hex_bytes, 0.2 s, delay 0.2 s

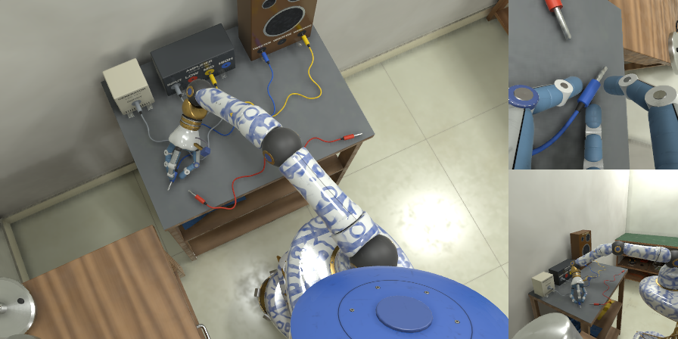R -222 1550 451, -32 59 -74, -91 -40 8, 26, tips 0 -21 146, 18 10 146, -19 11 146. Base. Camera 1570, 0 96 29, 100 0 0

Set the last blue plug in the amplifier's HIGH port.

7E97F8813800800800E0F80083C7FD7C97E57FF8527CF7FE800800800
